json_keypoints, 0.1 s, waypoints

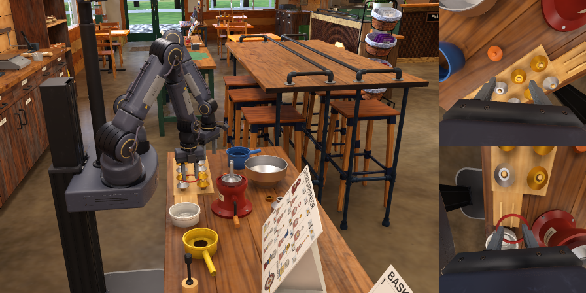R 305 0 871, 0 0 -100, 99 17 0, 39. L 400 198 880, 0 0 -100, -65 -76 0, 72. Base. Camera 272 -1530 1602, 9 93 -37, 99 -11 -2
{"right": {"points": [305.5, 0.6, 991.1, 276.2, -4.7, 871.2, 334.5, 5.4, 871.1]}, "left": {"points": [400.3, 198.6, 1000.2, 370.1, 163.4, 880.3, 429.7, 233.5, 880.1]}, "base": [0.0, 0.0, 0.000]}

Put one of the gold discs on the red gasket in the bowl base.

{"right": {"points": [363.0, -19.2, 1069.7, 333.2, -25.1, 949.7, 392.5, -14.8, 949.6]}, "left": {"points": [384.5, 162.1, 982.3, 349.4, 131.6, 862.5, 418.5, 192.3, 862.1]}, "base": [0.3, -0.7, 0.000]}
